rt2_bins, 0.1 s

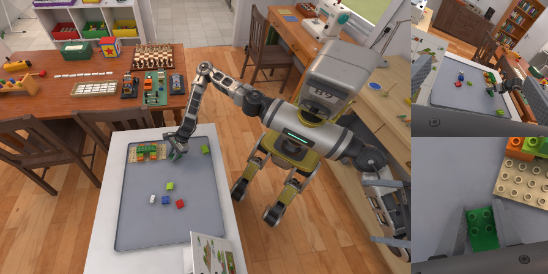R 360 -455 24, 51 -14 -85, -26 -97 0, 30. L 329 213 431, 49 -87 -7, -81 -49 32, 110. Base. Camera 676 -11 869, -49 -36 -79, -61 79 2

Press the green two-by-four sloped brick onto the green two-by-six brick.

0 128 127 133 128 128 128 255 128 128 128 128 128 128 0 128 128 128
